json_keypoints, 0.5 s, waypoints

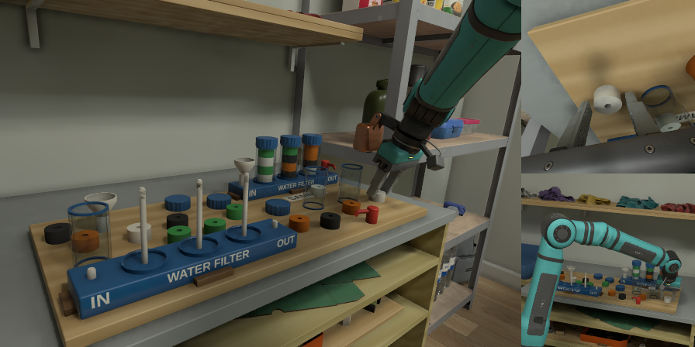R 506 -555 44, 37 -3 -93, 9 100 0, 47. Camera 144 185 267, 70 -67 -25, -68 -73 5
{"arm": {"points": [461.5, -551.2, 155.0, 502.8, -588.4, 43.5, 509.1, -521.6, 43.7]}}

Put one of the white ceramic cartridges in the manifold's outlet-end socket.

{"arm": {"points": [461.5, -550.9, 151.3, 503.6, -579.6, 39.9, 508.2, -529.8, 40.0]}}
